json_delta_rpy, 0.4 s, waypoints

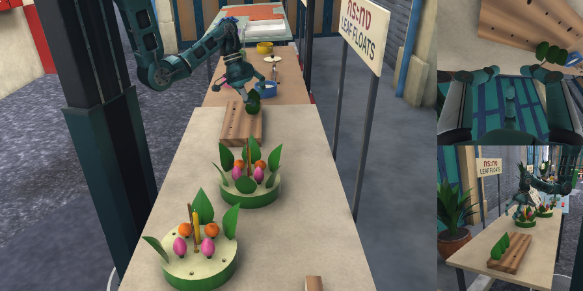R 293 290 175, 22 46 -86, -25 88 41, 44, tips 0 -31 153, 26 15 152, -26 15 153. Base. Camera 690 -760 629, -40 77 -50, 90 42 -8

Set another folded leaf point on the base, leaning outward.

{"arm": {"position": {"x": -61.2, "y": 98.8, "z": -45.8}, "rotation": {"roll": -0.2, "pitch": 1.7, "yaw": 3.1}, "thumb": {"thumb_x": 0.0, "thumb_y": 1.6, "thumb_z": 0.0}, "index": {"index_x": -0.9, "index_y": -0.5, "index_z": 0.5}, "middle": {"middle_x": 1.4, "middle_y": -1.1, "middle_z": 0.0}}}
